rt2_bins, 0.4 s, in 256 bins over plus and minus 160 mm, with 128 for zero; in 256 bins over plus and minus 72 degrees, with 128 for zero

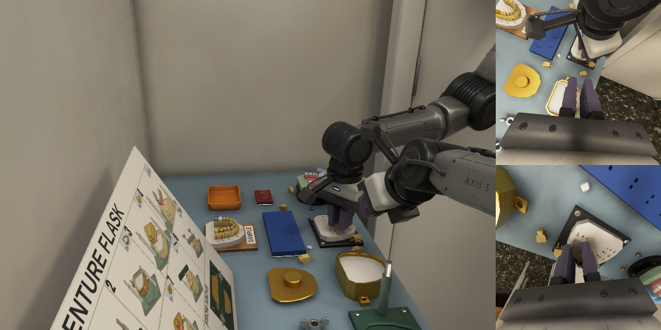R 462 -38 47, 0 -5 -100, 86 -51 2, 14. L 414 75 147, 39 -60 -70, -85 -53 -1, 10. Base. Camera 474 751 501, 21 -90 -39, -97 -22 -1

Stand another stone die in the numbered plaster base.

0 128 128 134 128 128 128 233 128 128 128 128 128 128 228 128 128 128
